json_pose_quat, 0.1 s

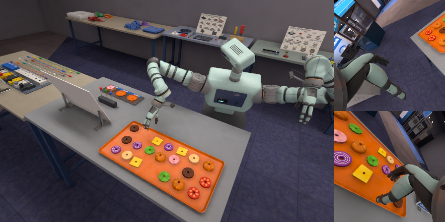R 486 -411 79, 0 -1 -100, 91 -42 1, 58, tips 13 4 105, 18 75 105, 3 75 105. L 483 242 331, 0 0 -100, -100 0 0, 81, tips 13 10 103, 18 -89 104, 3 -90 105. Base. Camera 1221 -133 782, -77 -20 -61, -28 96 4
{"right": {"position": [0.486, -0.411, 0.079], "rotation": [0.005, 0.844, 0.537, -0.002], "gripper": 0.058, "thumb": [0.013, 0.004, 0.105], "index": [0.018, 0.075, 0.105], "middle": [0.003, 0.075, 0.105]}, "left": {"position": [0.483, 0.242, 0.331], "rotation": [0.001, 0.708, -0.707, -0.001], "gripper": 0.081, "thumb": [0.013, 0.010, 0.103], "index": [0.018, -0.089, 0.104], "middle": [0.003, -0.090, 0.105]}, "base": [0.000, 0.000, 0.000]}

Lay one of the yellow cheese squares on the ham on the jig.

{"right": {"position": [0.514, -0.381, 0.074], "rotation": [0.004, 0.799, 0.601, 0.002], "gripper": 0.059, "thumb": [0.013, 0.003, 0.105], "index": [0.018, 0.074, 0.105]}}
